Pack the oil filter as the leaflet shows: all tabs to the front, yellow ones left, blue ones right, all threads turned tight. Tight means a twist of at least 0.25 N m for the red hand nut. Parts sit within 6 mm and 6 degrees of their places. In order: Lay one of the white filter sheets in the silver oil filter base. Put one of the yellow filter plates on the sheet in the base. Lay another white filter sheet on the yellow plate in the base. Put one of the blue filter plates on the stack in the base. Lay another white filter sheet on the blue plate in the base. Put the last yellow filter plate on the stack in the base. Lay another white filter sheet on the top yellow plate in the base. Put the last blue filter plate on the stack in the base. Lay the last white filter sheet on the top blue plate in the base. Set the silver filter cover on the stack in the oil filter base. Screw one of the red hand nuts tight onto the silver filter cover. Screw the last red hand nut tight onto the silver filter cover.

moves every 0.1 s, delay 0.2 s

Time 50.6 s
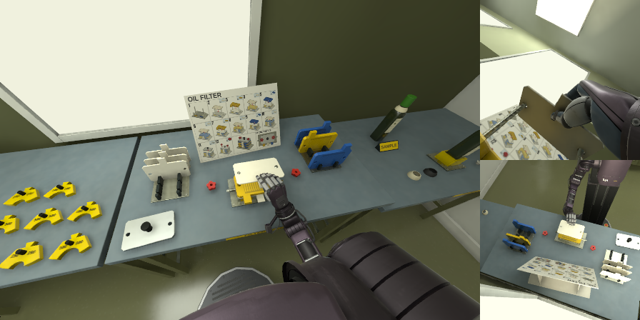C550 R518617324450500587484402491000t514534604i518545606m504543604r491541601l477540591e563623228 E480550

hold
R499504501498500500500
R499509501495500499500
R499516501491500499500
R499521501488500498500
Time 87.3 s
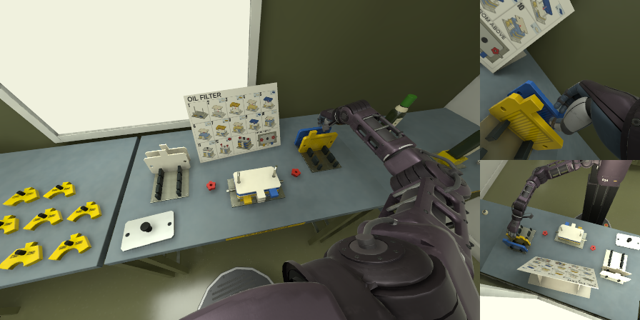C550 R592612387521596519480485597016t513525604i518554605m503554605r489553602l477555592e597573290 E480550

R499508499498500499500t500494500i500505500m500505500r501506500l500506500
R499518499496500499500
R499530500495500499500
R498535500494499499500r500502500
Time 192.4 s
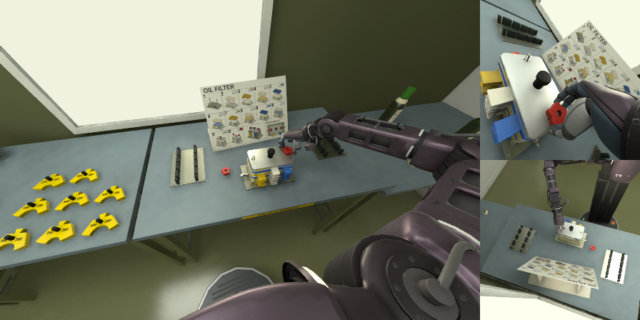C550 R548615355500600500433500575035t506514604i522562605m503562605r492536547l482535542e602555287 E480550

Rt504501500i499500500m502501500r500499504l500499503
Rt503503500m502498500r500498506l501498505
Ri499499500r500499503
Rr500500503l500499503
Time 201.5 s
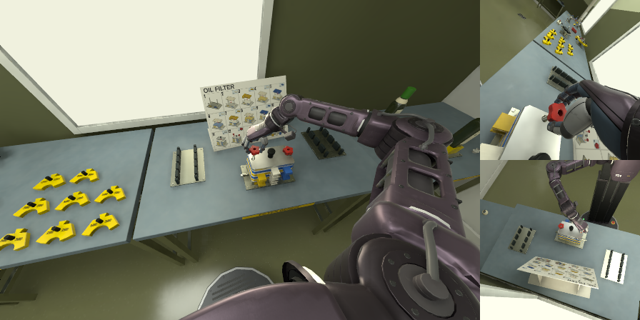C550 R515608348500600500400500506031t512517604i520561605m505562605r492536547l482535543e586558305 E480550

R499506499
R499505499
R499505499e500499500
R499505499e500499500
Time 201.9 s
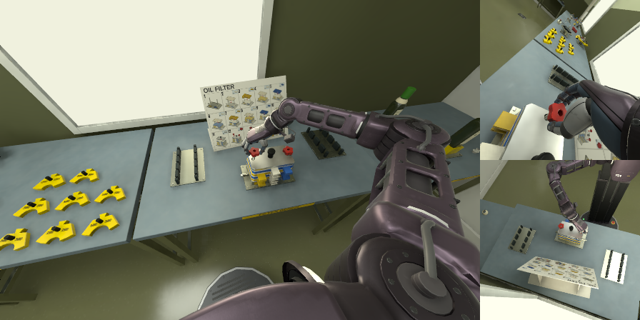C550 R515611348500600500400500506031t512517604i520561605m505562605r492536547l482535543e586559305 E480550

R499505499
R500507499
R500507499
R500505499500508500500
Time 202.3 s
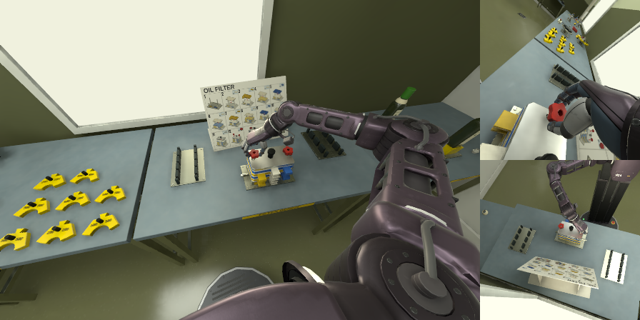C550 R515613348500600500400500506031t512518604i520561605m505562605r492536547l482535543e586559306 E480550

R500502500500523500500
R501501500500537499500
R501501500500545499500
R500502499500548500500
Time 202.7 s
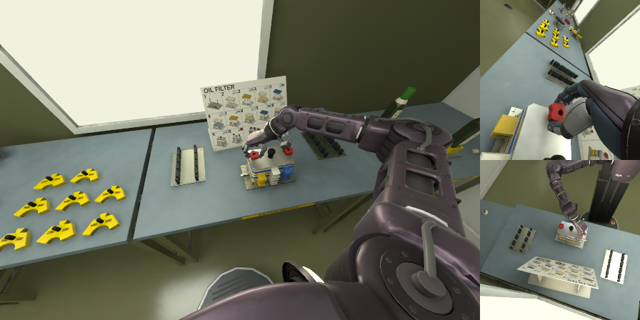C550 R515614349500600500405501530031t512518604i521561605m505563605r492536547l482535543e589558304 E480550

R501502499500553500500e500512498
R501501500501556500500
R501500501501543500500
R502500500501523500500t507540481m499476490
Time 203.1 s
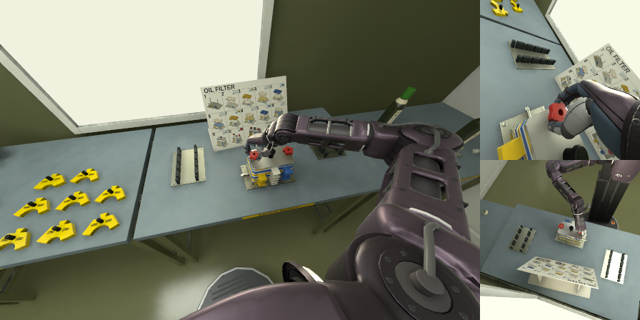C550 R515614348500600499444501583031t511518604i521561605m505563605r492536547l482535543e589561303 E480550

R502500500
hold
hold
Rt502526491i498486496m501486495
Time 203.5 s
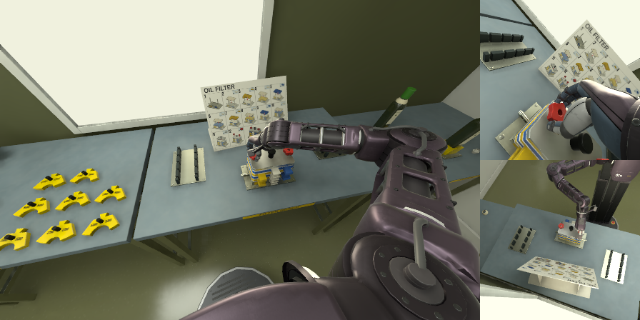C550 R515614348500600500461500592031t514518604i520561605m504562605r492536547l482535543e588562304 E480550

R501499499t500505500i500497500m501498500
R501498500t499498500i500502500m500502500
R503498499500500500500t499497500i500503500m499504500
R515498495t499491499i500507500m499507500r500499501l500500501
R527499489500499500500t499489499i499511499m500510499r500498503l500499503
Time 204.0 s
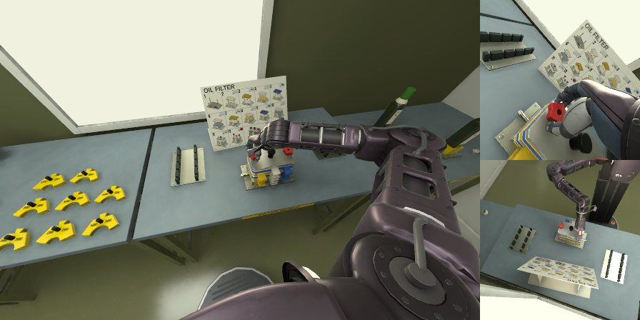C550 R515614348500600500461500592037t514515605i521564605m504564606r492536547l482535543e588562304 E480550

R528499482500498500500t499493500i498508500m501505500r500499505l500499502
R520500475500498500500t499498501i497502500m502501500l501499504
R502500471500498500500t500502500i498495500r500500502l500500503
R485500470500497500500t500502500i500491501r500500502
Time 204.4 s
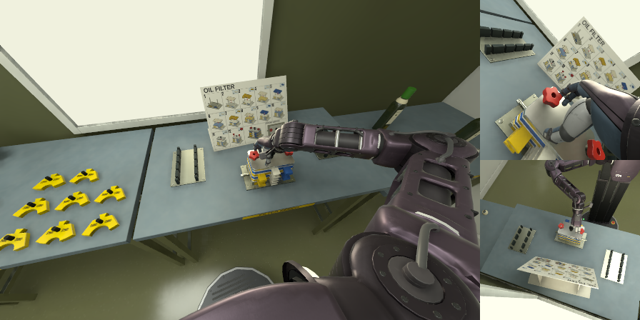C550 R524614343500600500460500592058t513506604i519583604m504572605r492534551l482534546e595560296 E480550

R469499478i503490501
R459499489500495500500i507492501r500500502l500500501
R463500508i505501500r500500502
R476502523499496499500i502500500m501513501
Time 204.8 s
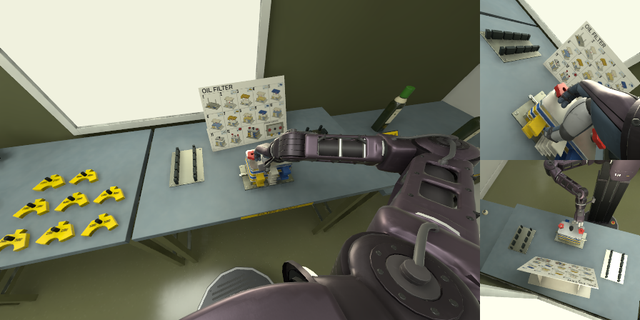C550 R516613336499600501459499591044t513508604i518571605m504559604r492534553l481534548e591562300 E480550

R499504530498497500500i501499500m501514501l501499501
R517503529499497500500m500514501r500500501
R531501521m499510501
R534501509500499500500
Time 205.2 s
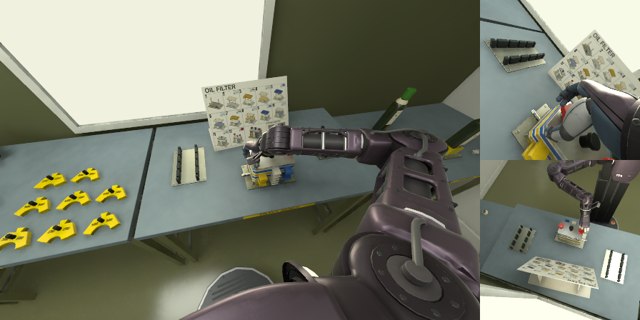C550 R515614344500600500454500589052t513508604i520570605m508575605r492534555l482533549e591562302 E480550

R529500493500499500500m498498500
R519500480500498500500i497491501m499495500
R503500470i498489501m499494500
R487500468500497500500i500487501m500495500
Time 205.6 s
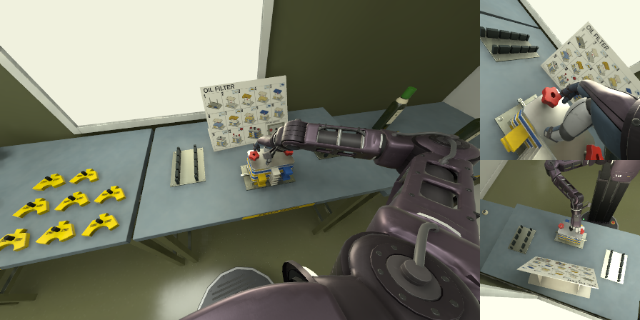C550 R524614344500600500453499588056t513508604i519578604m505575605r492534555l482533550e596560294 E480550

R471500475i502490500e490502512
R464500490500496499500e481505521
R466502506i502502500m502505501e478506523
R476504520498497499500i502505500m502510502e482505518
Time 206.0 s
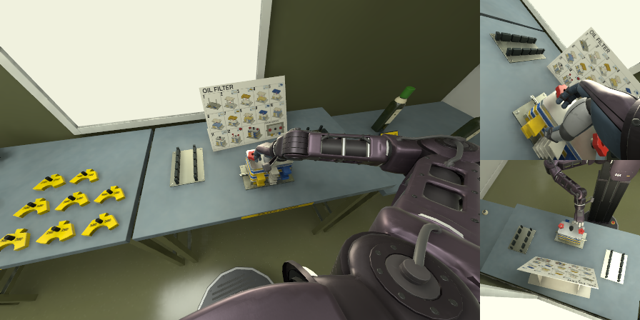C550 R517613337499600502451498587042t513508604i518565605m503562604r492534555l482533550e593561299 E480550

R496505528498497500500m502514502
R514504531m501515502
R529502525500499500500m500512501
R534501513500499500500m497502501
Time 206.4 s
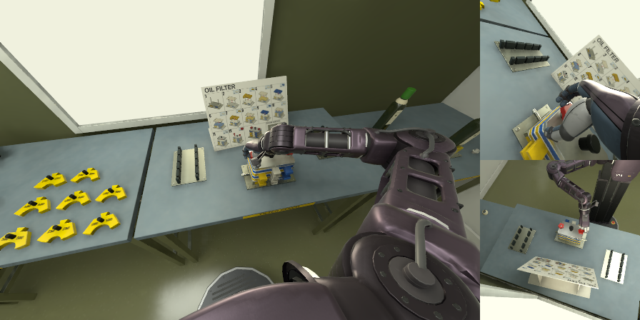C550 R515614344500600500447500585051t513508604i520569605m509575605r492534555l482533550e592561302 E480550

R530500496500499499500m498498500
R521500482500498499500i497491501m498494500
R504500471i498489500
R489500467500497500500i501487501m500495500
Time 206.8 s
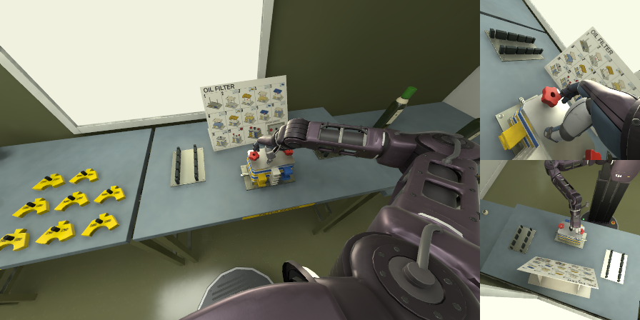C550 R525614345500600500445500584056t513508604i518578605m506575605r492534555l482533550e597559294 E480550

R473500473i502490500
R465500487500497500500
R466502503499496500500i502503500m501505500
R475504517i502505500m502510501
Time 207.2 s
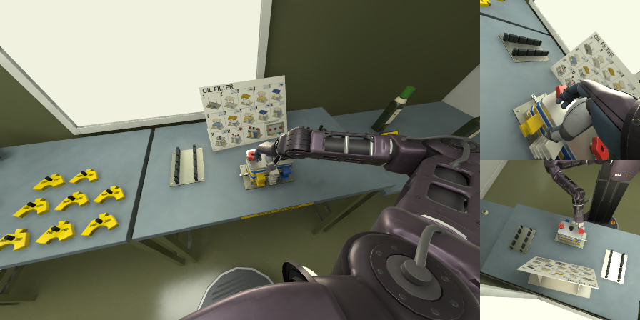C550 R518613337499600502444498583042t513508604i518565605m504562604r492534555l482533550e595561297 E480550

R493504528499497499500m501513502
R511504532499498499500i500503500m501515503e499494502
R528502530500499499500m500513502
R536501521500499500500m497503500
